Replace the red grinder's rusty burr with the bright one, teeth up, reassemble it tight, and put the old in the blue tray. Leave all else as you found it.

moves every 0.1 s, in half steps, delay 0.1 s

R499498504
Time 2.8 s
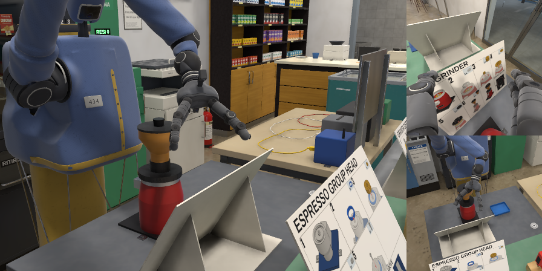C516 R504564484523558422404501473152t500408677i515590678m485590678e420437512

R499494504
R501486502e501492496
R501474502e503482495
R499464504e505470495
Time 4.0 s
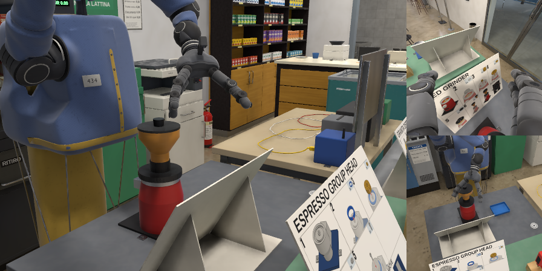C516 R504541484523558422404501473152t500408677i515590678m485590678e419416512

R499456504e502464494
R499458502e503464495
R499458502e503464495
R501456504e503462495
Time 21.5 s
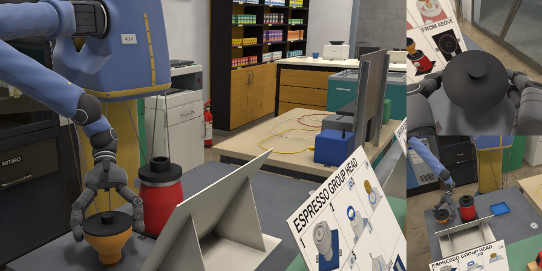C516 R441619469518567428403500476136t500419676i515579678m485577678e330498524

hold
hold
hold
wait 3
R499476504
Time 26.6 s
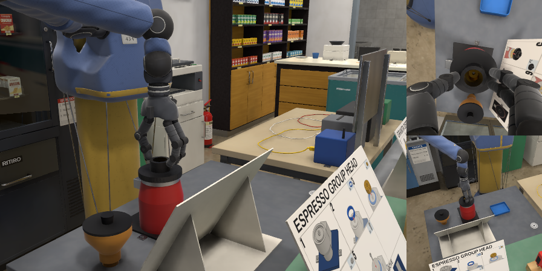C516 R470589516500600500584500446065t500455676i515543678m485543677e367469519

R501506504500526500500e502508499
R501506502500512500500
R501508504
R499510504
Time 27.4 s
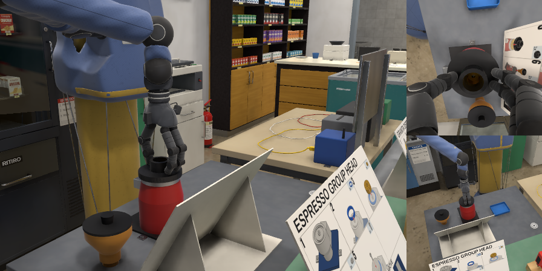C516 R470593516500600500574500433071t500452676i515546678m485546678e368472518

hold
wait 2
R497496503t500505500i500495500m500495500
R495488503
R495488503t500505500m500495500
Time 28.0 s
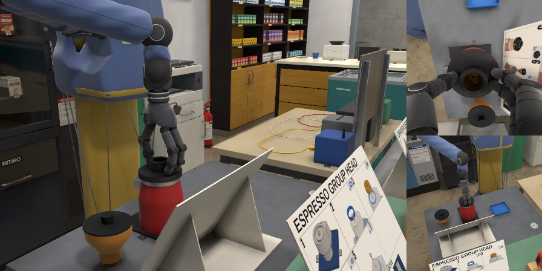C516 R469593516500600500574499433070t500453676i515546678m485545678e367472518

Rt500505500i500495500m500495500
Rt500505500i500495500m500495500
Rt500505500m500495500
Rt500505500i500495500m500495500
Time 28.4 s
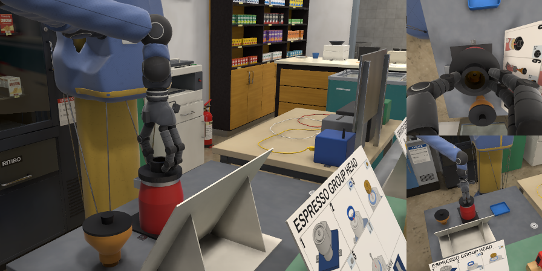C516 R469592516500600501574500433057t500460676i515539678m485539678e367471518

Rt500505500i500495500m500495500
Rt500499500m500500501
Rt500508498i500495499m500494499
Rt500526492i500482495m500481495
Rt500541483i500470490m500468489
Rt500544480i500466488m500465487
R501496502t500545480i500465488m500464487
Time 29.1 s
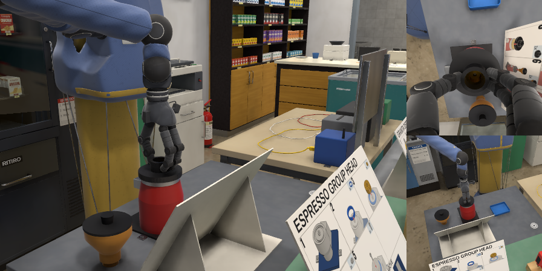C516 R469592516500600501574500433047t500465676i515534677m485534678e367471518

Rt500544480
R501496502500494500500
R501496502500460500500e504490501
R501496502500424500500
R501496502500408500500
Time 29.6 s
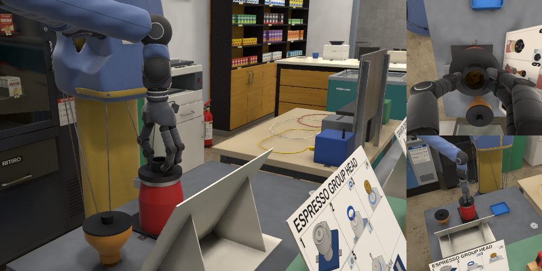C516 R469592516500600501586500449046t500465676i515534677m485534678e367470518

R501496502500404500500e506488502
R501496502500402500500
R501496504500402500500e510484503
R501496504500402500500
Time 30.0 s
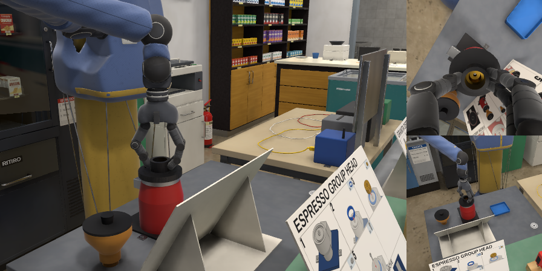C516 R469592516500600500600500510046t500465676i515534677m485534678e368467519

R501496504500402500500e508486502
R501496504500402500500
R501496504501402498500e505484503
R501496504501402498500
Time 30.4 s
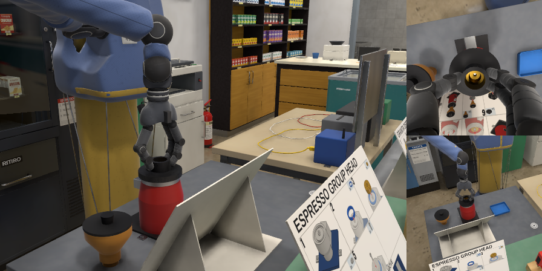C516 R469592516499600500559500580046t500465676i515534677m485534678e370462520

R501496504500402500500
R500496506500404500500e507482504
R500496506500404500500
R498496506500402500500
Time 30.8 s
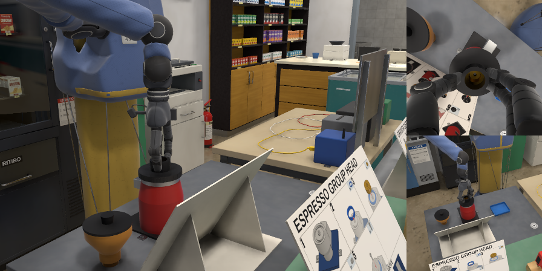C516 R469592516500600500490500599046t500465676i515534677m485534678e372458521

R498496506502402501500e509482505
R498496506502402501500
R498496506500402500500e511482505
R498496506500402500500
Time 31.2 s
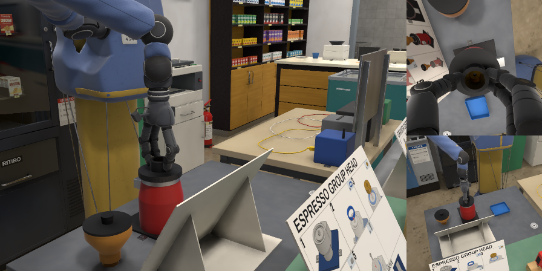C516 R469591516500600500425500566046t500465676i515534677m485534678e374453522

R497496503502402501500e513480506
R497496503502404501500
R497496503500404500500e515480506
R497496503500402500500
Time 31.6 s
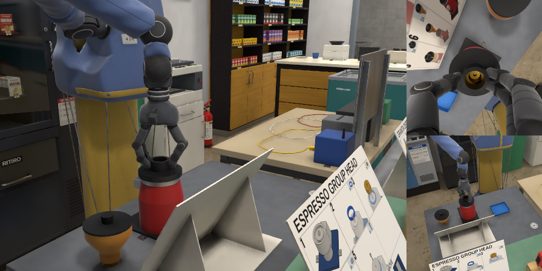C516 R469591516500600500400500499046t500465676i515534677m485534678e376448524

R497496503500402500500e518478509
R497496503500404500500
R497496503500404500500
R498496501500424500500
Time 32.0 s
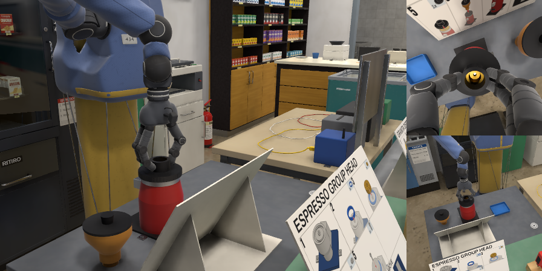C516 R469591516500600500421500439046t500465676i515534677m485534678e379444525

R498496501500464500500
hold
R498496501499500502500
hold
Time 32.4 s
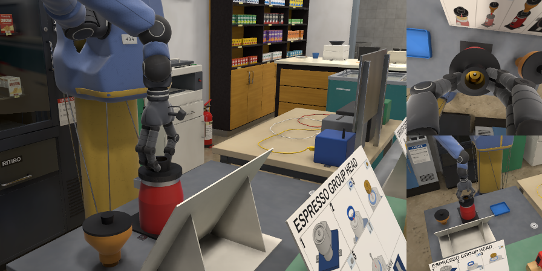C516 R469591517500600500447500415046t500465676i515534677m485534678e380442526

hold
Rt500524493i500482496m500481495
R499496502500500500500t500499500i500499500m500499500e496516493
Rt500499500i500501500m500501500e492526490
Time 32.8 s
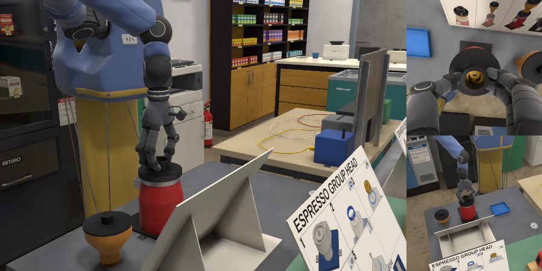C516 R469591517500600500447500415047t500465676i515534677m485534678e380442526

R499498502500502500500t500498500i500502500m500502500e488524491
Rt500498500i500504500m500504500e490524491
R499498502500508500500t500494500i500508500m500509500e487534488
R501498502500538500500t500493500m500507500e473568478
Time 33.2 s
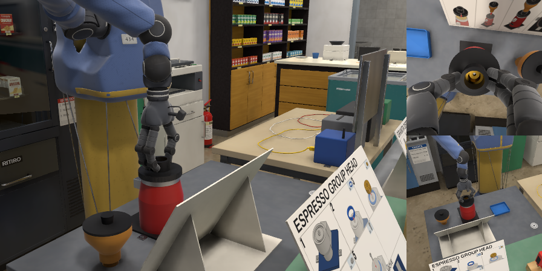C516 R469591516500600500446500416054t500460676i515538678m485537678e377448524

R499498504499572502500t500495500
R498498501499588502500t500498500
R501496502498594499500
R503496505498596499500
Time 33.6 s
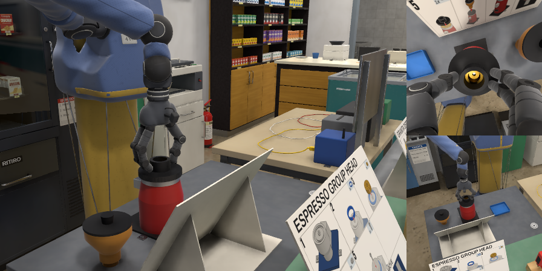C516 R469591516500600500411500455066t500455676i515543678m485543678e372457521

R499498504500598500500
R499496502500598500500e495526495
R499498502499596502500
R501496502499598502500e497520495
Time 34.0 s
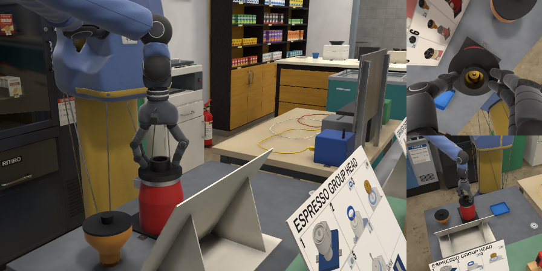C516 R469591516500600500404500527066t500455676i515543678m485543678e370463520

R501496502500598500500
R499498502498596499500e495520497
R499498502499596502500
R501496504500594500500e497518497
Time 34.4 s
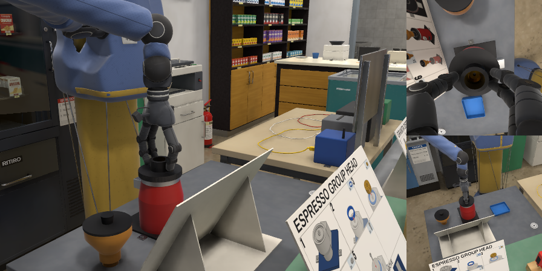C516 R469591516500600500440500580066t500455676i515543678m485543678e369465519

R501498504500590500500e498502499
R499496504500588500500
R499496502499590502500
R499498502499594502500e497516497
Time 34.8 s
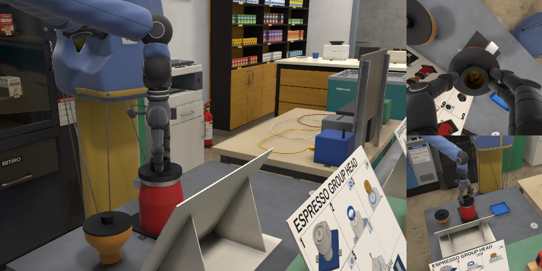C516 R469591516500600500505500600066t500455676i515543678m485543678e368467519

R499496502500596500500
R499496504500594500500
R499498504499594502500e497514497
R499498504499594502500
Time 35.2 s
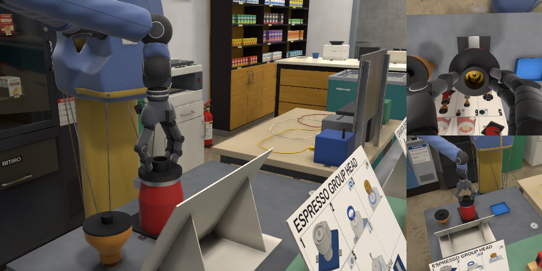C516 R469591516500600500576500565066t500455676i515543678m485543678e367471518

R501496502498592499500
R501496502498592499500e497520497
R499498504500594500500
R501496504500594500500e501516498
